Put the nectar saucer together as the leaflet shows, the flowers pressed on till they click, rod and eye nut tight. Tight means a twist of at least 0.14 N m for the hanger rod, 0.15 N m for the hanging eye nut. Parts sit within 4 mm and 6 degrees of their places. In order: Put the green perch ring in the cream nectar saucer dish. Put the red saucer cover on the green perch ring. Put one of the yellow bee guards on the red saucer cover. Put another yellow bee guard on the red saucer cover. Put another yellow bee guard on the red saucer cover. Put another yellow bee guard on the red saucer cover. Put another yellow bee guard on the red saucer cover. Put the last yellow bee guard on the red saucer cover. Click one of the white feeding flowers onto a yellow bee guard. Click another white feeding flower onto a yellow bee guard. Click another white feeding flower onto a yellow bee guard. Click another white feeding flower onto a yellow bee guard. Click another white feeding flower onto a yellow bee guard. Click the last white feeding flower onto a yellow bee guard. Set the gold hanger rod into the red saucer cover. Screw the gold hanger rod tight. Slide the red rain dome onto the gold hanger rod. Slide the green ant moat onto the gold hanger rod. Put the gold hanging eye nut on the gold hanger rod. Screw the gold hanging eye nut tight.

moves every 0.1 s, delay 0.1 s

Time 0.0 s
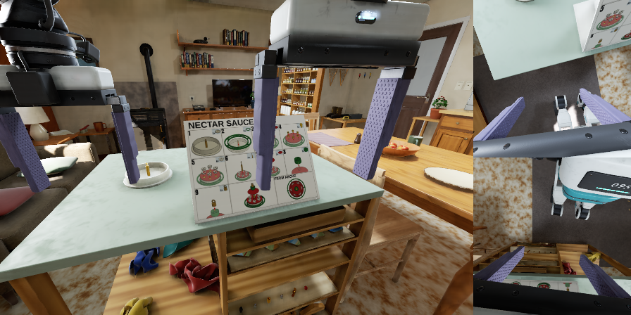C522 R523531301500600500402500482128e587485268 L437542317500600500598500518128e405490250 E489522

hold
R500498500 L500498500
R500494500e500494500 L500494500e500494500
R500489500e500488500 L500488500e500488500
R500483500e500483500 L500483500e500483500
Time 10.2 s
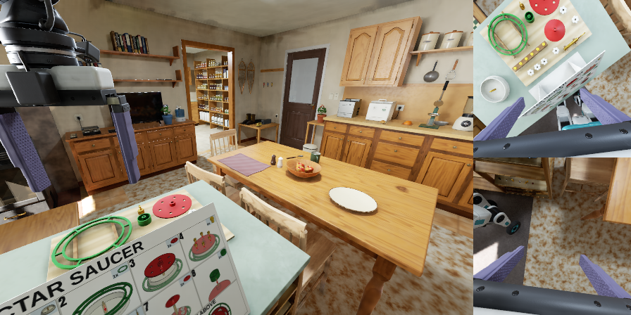C522 R650600298495600501577503563128e630521227 L437542317500600500598500518128e405490250 E489522

R512493494499504495500e496491499
R507495497499502497500e497494499
R503498499
hold
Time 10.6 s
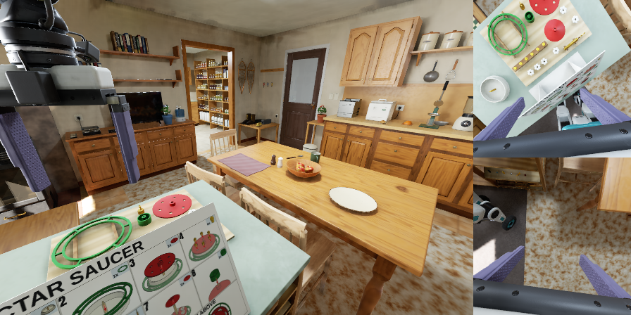C522 R654598296500600500580500560128e629518226 L437542317500600500598500518128e405490250 E489522

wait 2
R500500500
hold
B499500502
B499500506
B500500512
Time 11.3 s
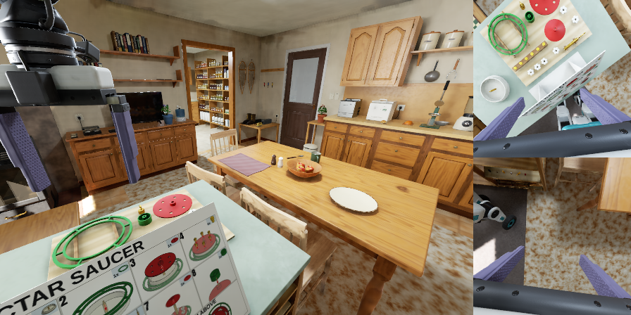C522 R654598296500600500580500561128e629518226 L437542317500600500598500518128e405490251 E489522

B501500518
B501500524
R499500501 B500500530
B500500535
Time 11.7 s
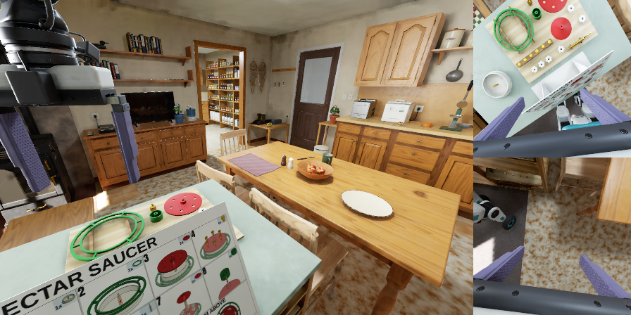C522 R654598296500600500580500561128e629518226 L437542317500600500598500518128e405490250 E489522

L499500499 B500500540
B500500546
B501500551
B501500555
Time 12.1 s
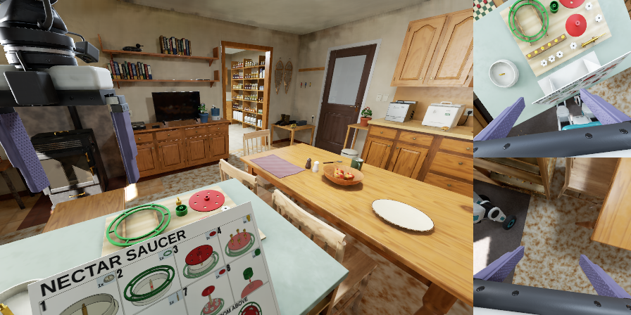C522 R654598296500600500580500561128e629518227 L436542317500600500598500518128e404490250 E489522

R500500501 B501500560
B500500564
B500500568
B501500571
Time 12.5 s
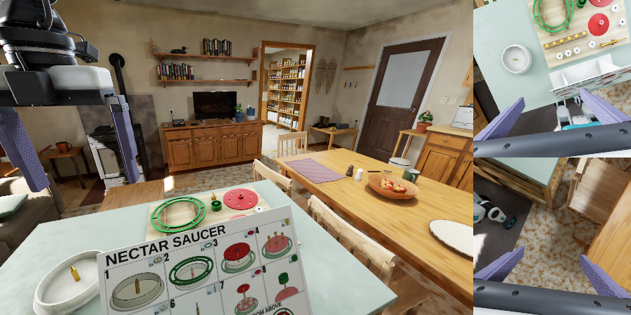C522 R654598296500600500580500561128e629518227 L436542317500600500598500518128e404490250 E489522

B501500574
R499500501 L499500500 B501500577
B501500579
B501500581
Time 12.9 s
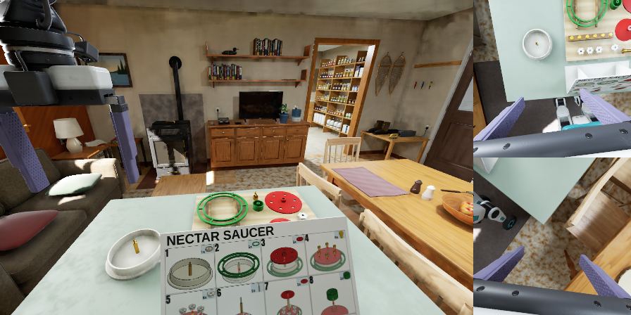C522 R654598297500600500580500561128e629518227 L436542316500600500598500518128e404490250 E489522

B501500582
B501500583
B501500584
B501500584
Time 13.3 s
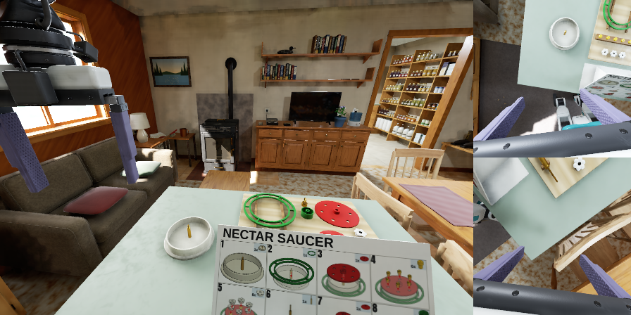C522 R653598297500600500580500561128e629518227 L436542316500600500598500518128e404490250 E489522

B501500584
B501500583
B501501582
B501501581
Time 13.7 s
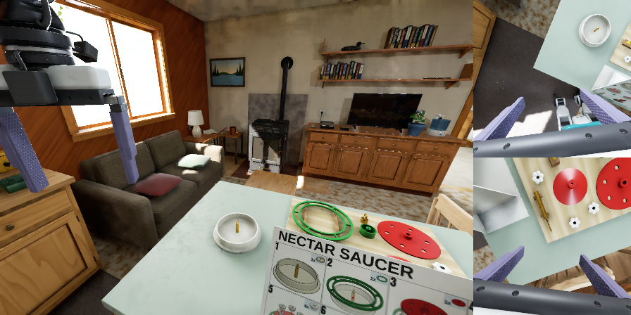C522 R653598297500600500580501561128e629518227 L436542316500600500598500518128e404490250 E489522

B500500579
B500500576
B501500573
B501500570
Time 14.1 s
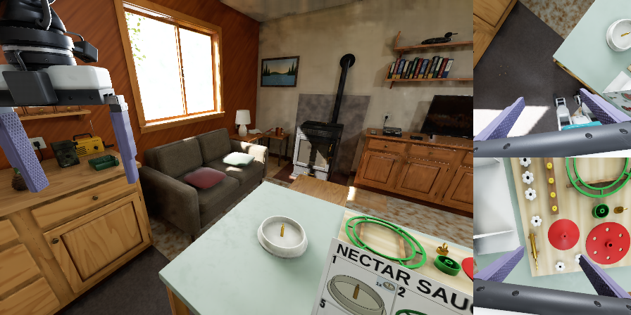C522 R654598297500600500580500561128e629518227 L436542316500600500598500518128e404490250 E489522

R500500500 B501500567
B501500563
B501500559
L501500500 B500500555
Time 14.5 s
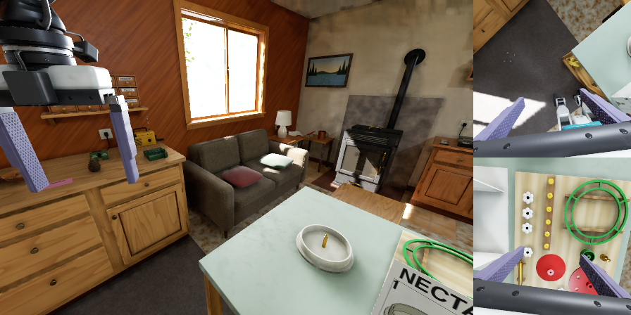C522 R654598296500600500580500561128e629518227 L436542316500600500598500518128e404490250 E489522

B500500550
R501500499 B500500544
B501500539
B501500534
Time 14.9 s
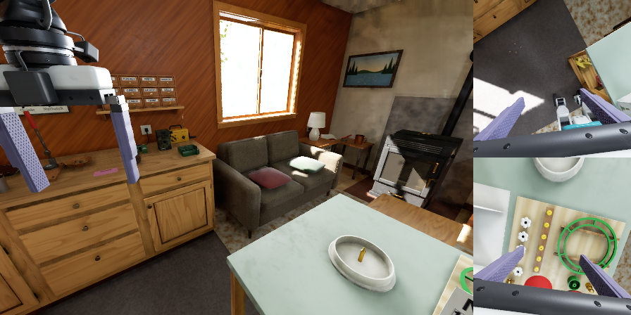C522 R654598296500600500580500561128e629518227 L436542316500600500598500518128e404490250 E489522

L500500501 B500500529
B500500523
R500500499 B500500516
R501500499 L501500500 B500500510
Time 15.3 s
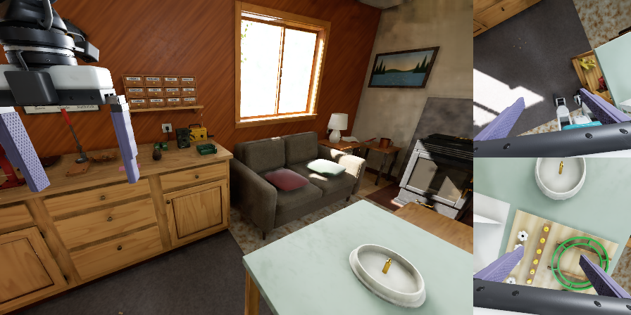C522 R654598296500600500580500561128e629518227 L436542317500600500598500518128e404490250 E489522

B500500505
L501500500
hold
hold
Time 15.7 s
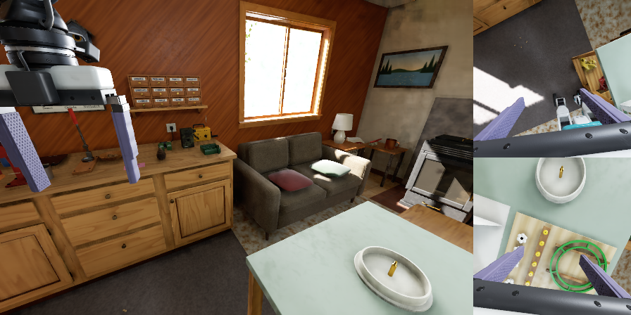C522 R654598296500600500580500561128e629518226 L437542317500600500598500518128e405490250 E489522

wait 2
E487504
E461513
E427525
E396536
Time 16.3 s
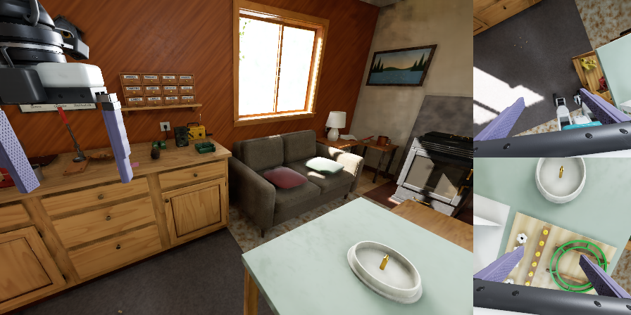C524 R647597310500600500574500568128e628517238 L429541311500600500596500527128e403490242 E484524

E376543
E370545
E379542
E403533
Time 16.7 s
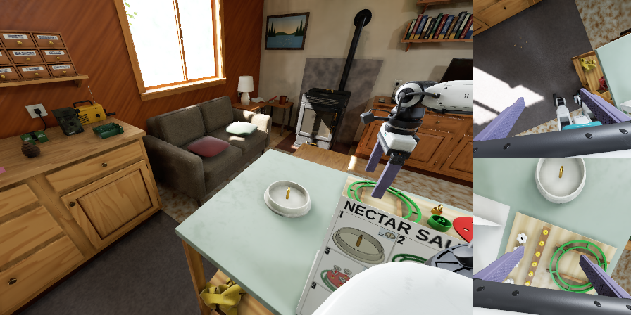C534 R586593375500600500530500595128e605513303 L396537266500600500570500571128e408486193 E454534

E438521
hold
hold
hold
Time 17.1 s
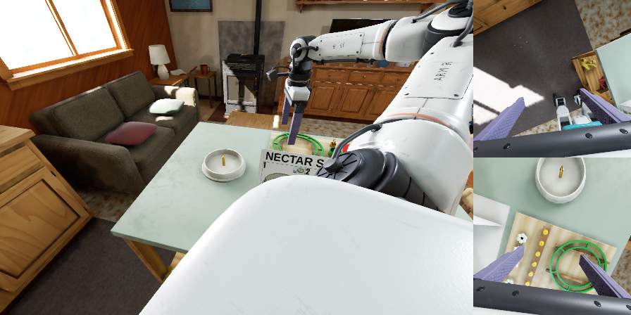C540 R543591393500600500503500600128e581511330 L390535237500600500548500588128e421483171 E438540

hold
hold
hold
R505506501500501500460
R511514501500503500460
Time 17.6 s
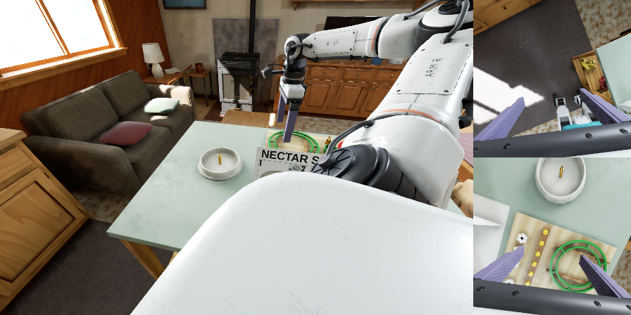C540 R542592394500600500503500600128e580511331 L390535237500600500547500588128e422483170 E438540

R520526503500506500460
R528535503500508500500
R532539504500509500460
R531538504501509500460
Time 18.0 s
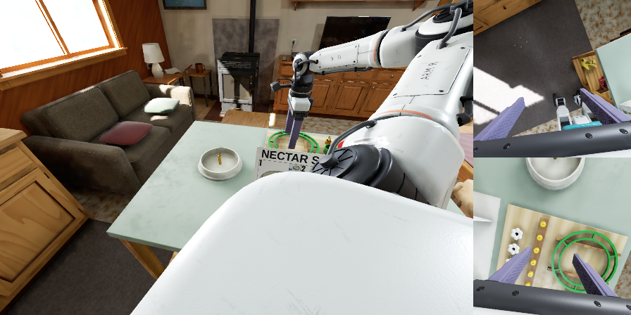C540 R553606395500600499514501599078e582514331 L390535236500600500547500588128e422483170 E438540

R523530503501506500460
R514519501500503500460
R506509501500502499478
hold
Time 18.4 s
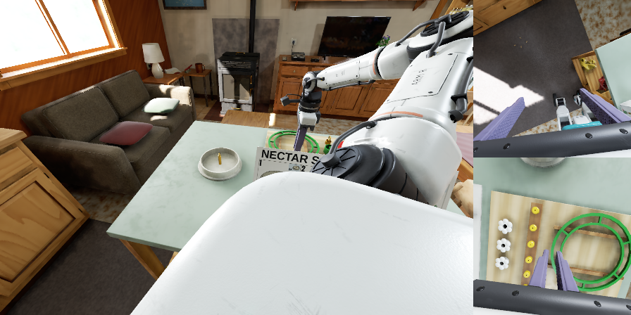C540 R560616396500600500520501598015e582516332 L390535237500600500547500588128e422483170 E438540

R500500500
hold
hold
R500506500
R499514500
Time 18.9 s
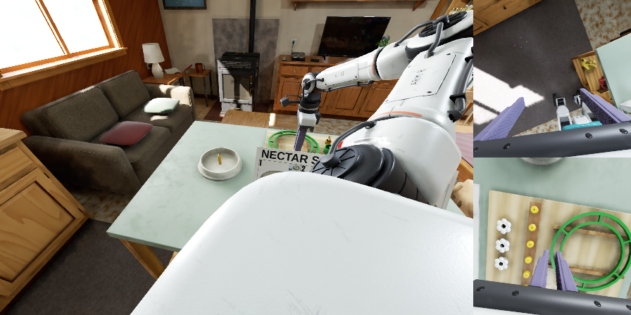C540 R560616396500600500521500598015e582516332 L390535237500600500547500588128e422483170 E438540

R499523500
R499527500501501500500
R500523500
R500516500
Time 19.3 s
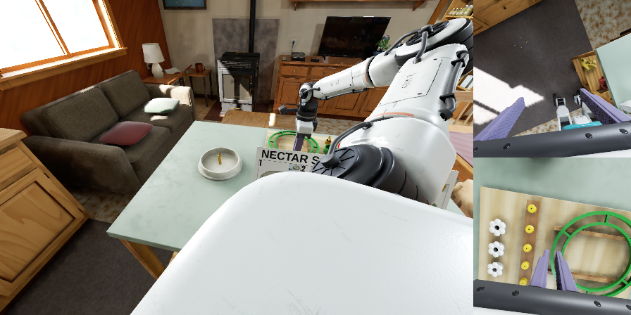C540 R560626396500600500521500598015e580520335 L390535237500600500547500588128e422483170 E438540

R500508500
hold
hold
R500500500500500500485
hold
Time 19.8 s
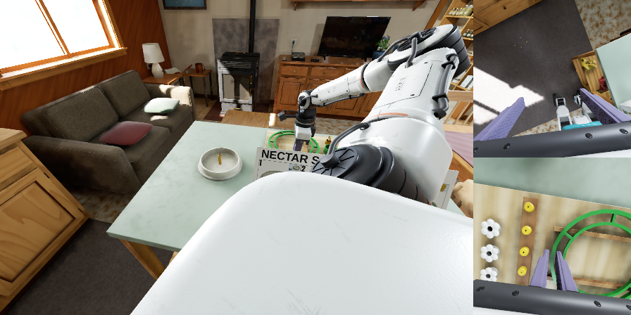C540 R560629396500600500521500598015e580521336 L390535236500600500547500588128e422483170 E438540

hold
hold
hold
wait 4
Re496496502
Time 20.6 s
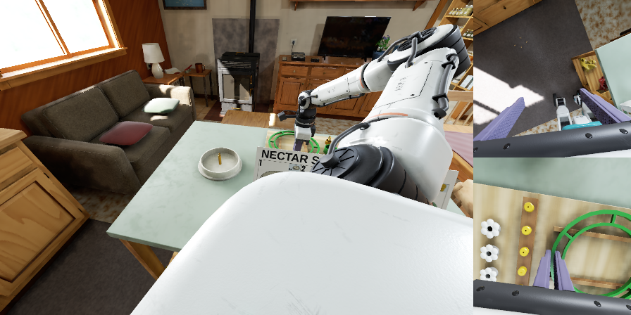C540 R560629396500600501521499598008e580521336 L390535237500600500547500588128e422483170 E438540

Re491491504
Re490490504
Re490491504
Re489491505
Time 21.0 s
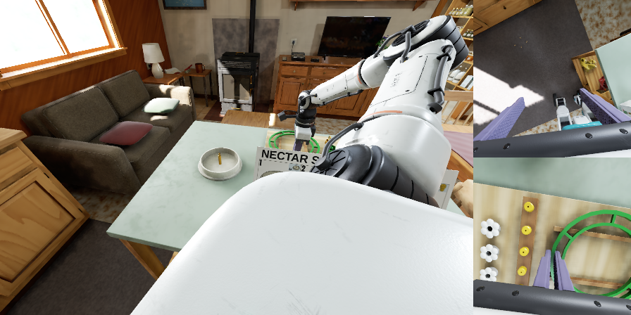C540 R560629396500600501521499598008e576517337 L390535236500600500547500588128e422483170 E438540

hold
Re495497502
hold
hold
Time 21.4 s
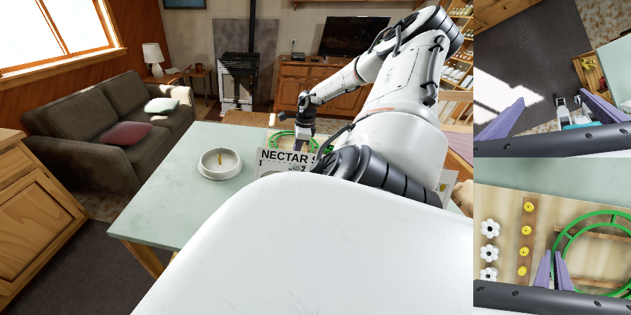C540 R560629396500600501521499598008e573515338 L390535236500600500547500588128e422483170 E438540

hold
R500492500
R500483500
R500470501
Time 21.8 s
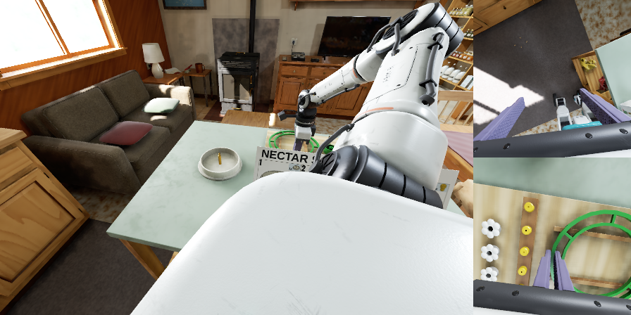C540 R560627396500600500521500598008e574513337 L390535236500600500547500588128e422483170 E438540

R498462499
R487465495
R474474491
R462486487501500500500
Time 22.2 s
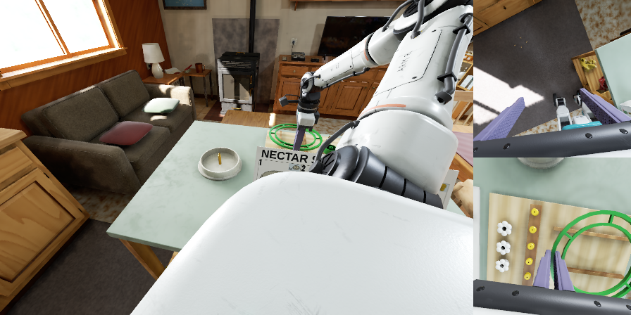C540 R556612395500600501522499598008e573504333 L390535237500600500547500588128e422483170 E438540

R455496484
R451500482501499500500
R451500482
R451500483501500501500
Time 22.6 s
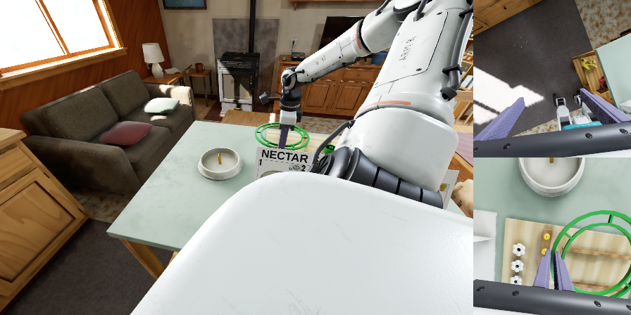C540 R536610387501600502521498598008e567500334 L390535237500600500547500588128e422483170 E438540

R451500483502500501500
R450500482
R450500482501500500500
R451500483
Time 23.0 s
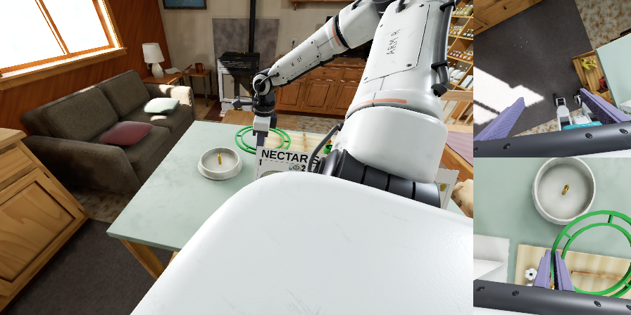C540 R514610380501600504521496598008e558498338 L390535237500600500547500588128e422483170 E438540

R451500483501500501500
R451500483502500501500e468497509
R451499483e463495507
R452499483501500501500
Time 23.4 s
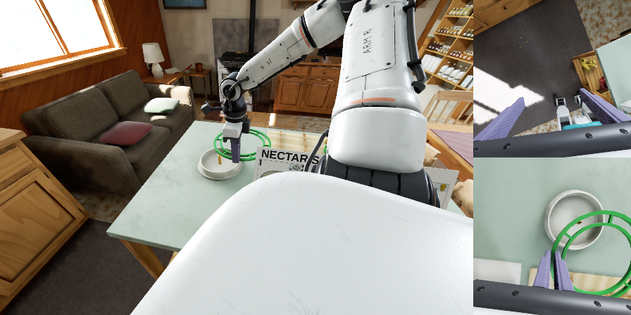C540 R493611372502600506521494598008e543498342 L390535237500600500547500588128e422483170 E438540

R455500485501500501500
R467502489
R480504493
R491503497
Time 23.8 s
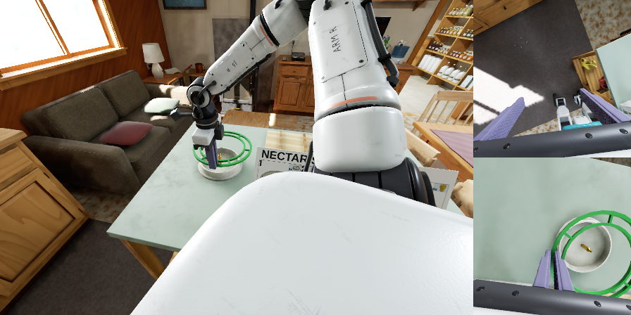C540 R476611366502600507521493597008e530498344 L390535237500600500547500588128e422483170 E438540

hold
hold
hold
hold
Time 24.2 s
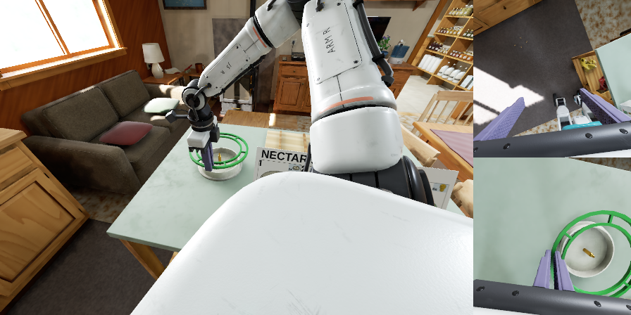C540 R475612366501600507521493597008e530498344 L390535237500600500547500588128e422483170 E438540

hold
R501507501501500500500
R501515501
R501522501501499499500e493513508
R500525501e493517510
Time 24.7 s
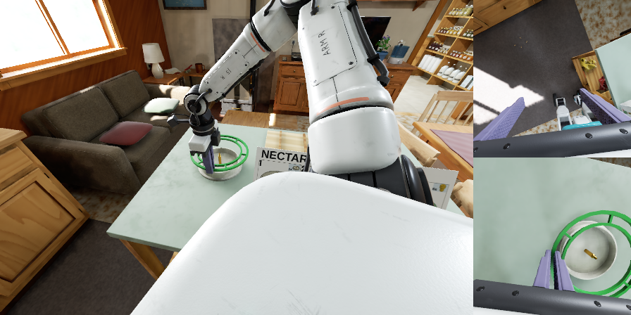C540 R475618366502600508520492598008e528501346 L390535237500600500547500588128e422483170 E438540

R500524501501500500500e492513507
R500519501
R500517500
R500517500
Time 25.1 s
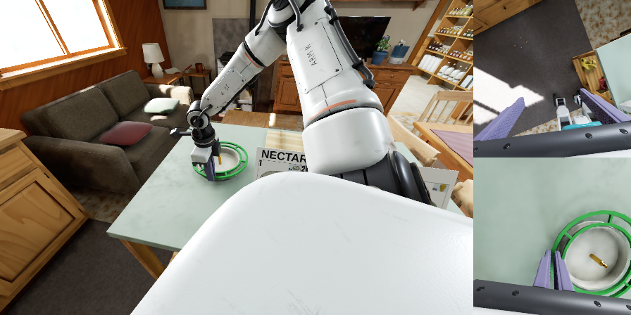C540 R475627367502600508520491598008e524506348 L390535236500600500547500588128e422483170 E438540

R500515500
R499510500
R500505500
hold
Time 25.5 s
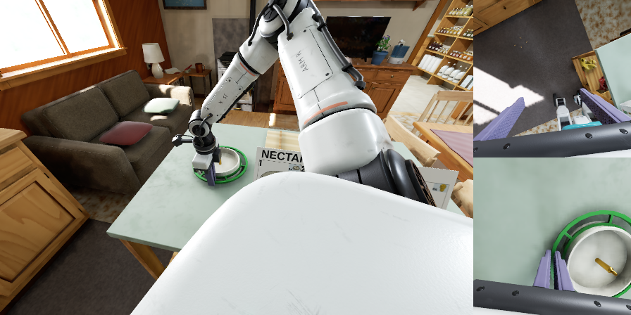C540 R475632366502600508520492598008e521508349 L390535236500600500547500588128e422483170 E438540

hold
hold
R500500500500500500510
R500500500500500500506
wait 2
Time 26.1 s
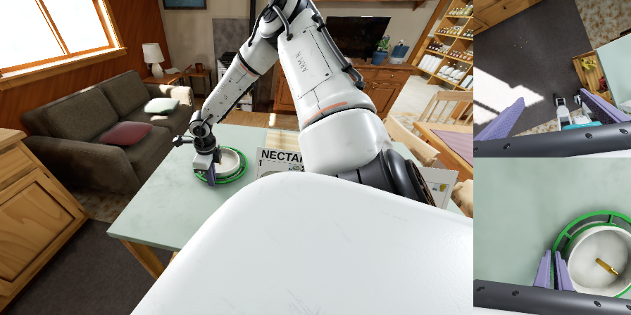C540 R475632366502600508520492598011e522508349 L390535237500600500547500588128e422483170 E438540

hold
hold
hold
hold
R500498500
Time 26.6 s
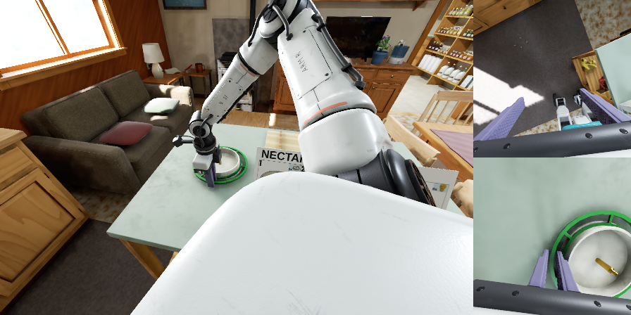C540 R475632366502600508520491598014e521508349 L390535237500600500547500588128e422483170 E438540

R500491500
R500481500
R500467500
R502458501500500500530
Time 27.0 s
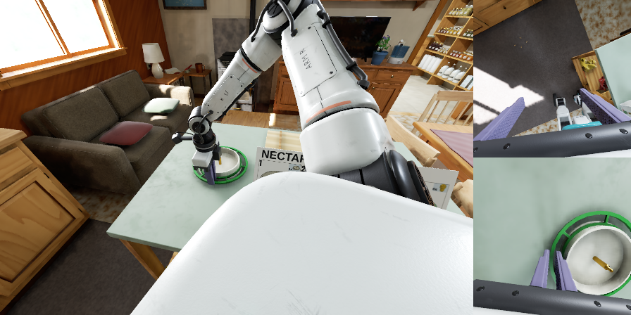C540 R475626367502600508520491598014e526504347 L390535236500600500547500588128e422483170 E438540

R511467504501504500500
R523482508501508501500
R535493514501513502500
R545498517501517502500
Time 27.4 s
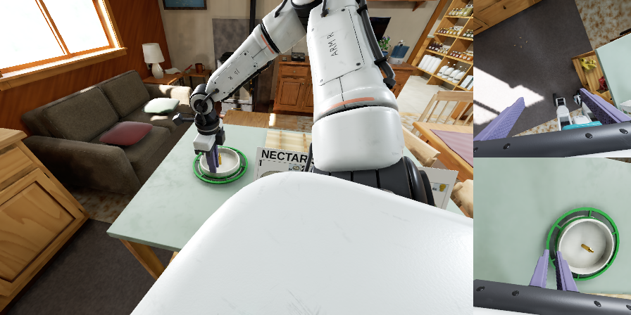C540 R482614369500600510529491595037e540499344 L390535237500600500547500588128e422483170 E438540

R549500518502518503500
R550501519502518503500e530492486
R551500520502518502500
R551500520502518502500
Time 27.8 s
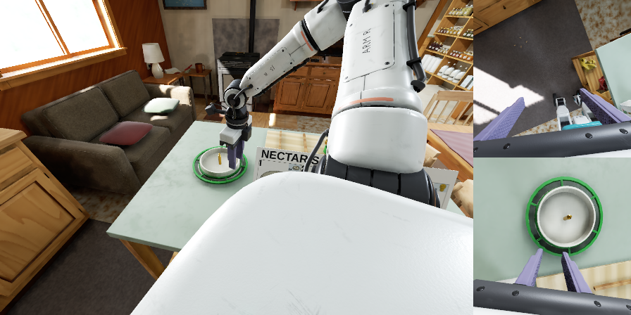C540 R503614377498599512554491584044e554497338 L390535236500600500547500588128e422483170 E438540

R551500519502519503500
R551500519503519503500
R551499519503518502500
R551499518503518502500
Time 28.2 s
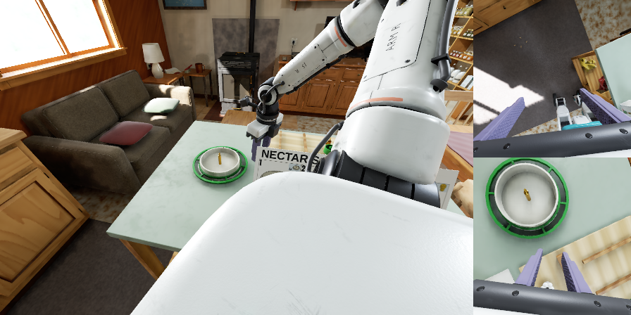C540 R526614385497599516576492565044e563495332 L390535236500600500547500588128e422483170 E438540

R552500517503519502500
R552500518503519501500
R552500517503518501500
R552500516503518501500
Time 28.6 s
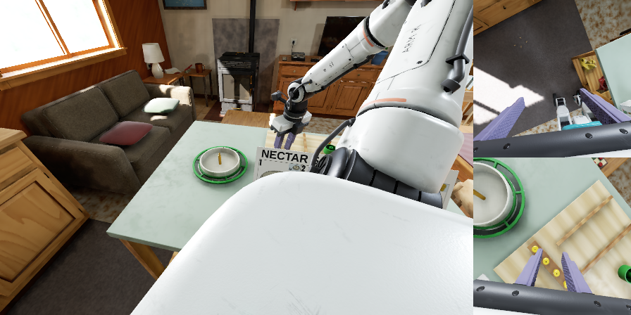C540 R548614393499598521591493541044e570496328 L390535237500600500547500588128e422483170 E438540

R553499515503518501500
R553499515504518501500
R552500514504519501500
R552500514504519500500
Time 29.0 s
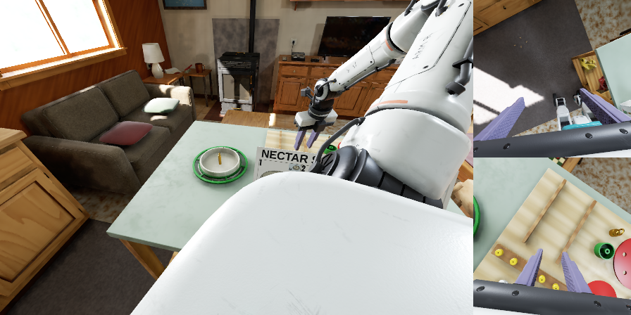C540 R572613400502597526599494513044e576499326 L390535237500600500547500588128e422483170 E438540

R553500513504518500500
R553499513504518500500
R553499512504518500500
R553500511504519499500
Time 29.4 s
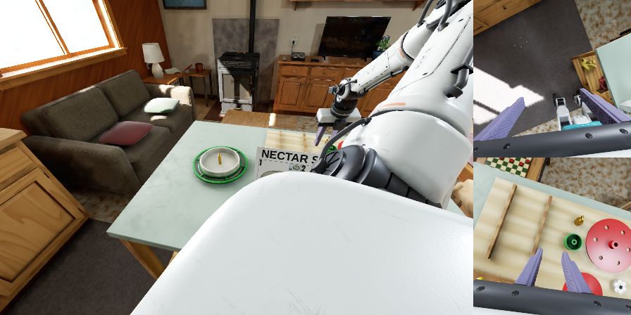C540 R595613405509595529599495485044e580505326 L390535237500600500547500588128e422483170 E438540

R553500511504519499500
R553499511505518499500
R554499511505518499500
R553500511504518499500
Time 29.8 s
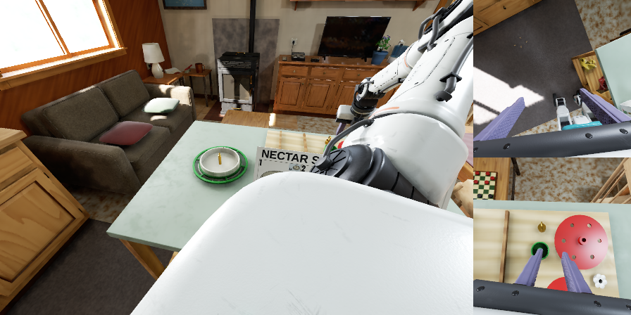C540 R619613410518593531591497458044e583513329 L390535237500600500547500588128e422483170 E438540

R548502510504517500500
R541504508503514500500
R529509505502508499500
R516513504501503499500
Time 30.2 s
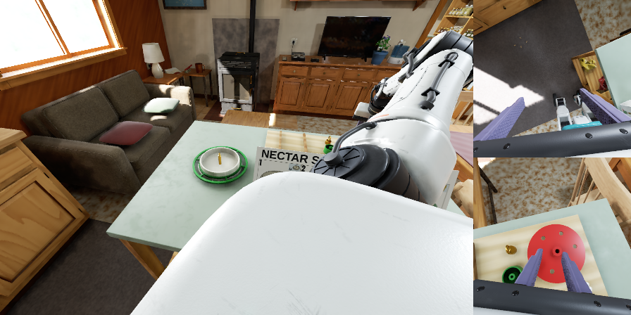C540 R638614414524592531578500438044e584527334 L390535237500600500547500588128e422483170 E438540

R506509502500501499500
hold
hold
hold
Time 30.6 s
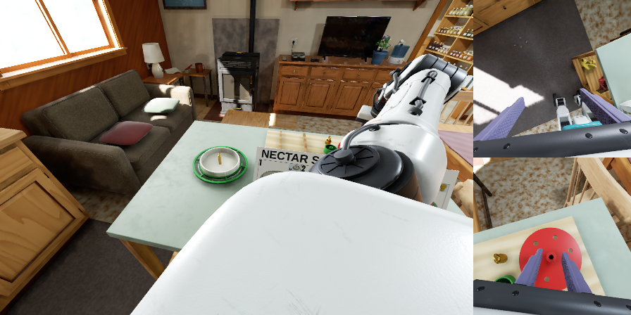C540 R641617414526592531578500437044e584530335 L390535236500600500547500588128e422483170 E438540

R500507500
R500513500
R500519500501500500500
R500522499
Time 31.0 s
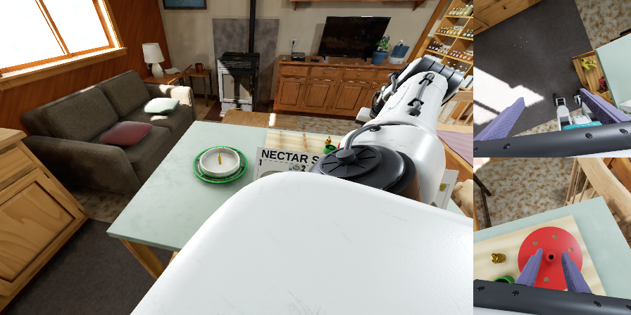C540 R641621414526592531578500437044e584534335 L390535237500600500547500588128e422483170 E438540

R500520499
R500514500
R500507501
R500502500
